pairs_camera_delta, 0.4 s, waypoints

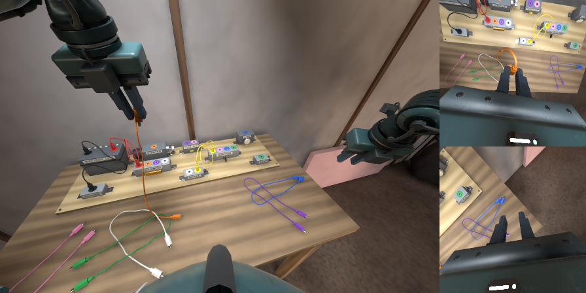R 383 38 438, 11 46 88, 97 16 -20, 26. L -177 -71 309, -2 58 81, 99 -9 9, 13. Base. Head 0 38. Camera 513, 0 -79 -62

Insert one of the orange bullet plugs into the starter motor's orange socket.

R: position x=-1 y=-1 z=+0 | L: position x=+10 y=-47 z=-37 rotation rx=+10.3 ry=+11.0 rz=+8.5 grip=-13 | base forward=+0 left=+0 turn_left=+0.0 | head pan=+0.7 tilt=-0.2
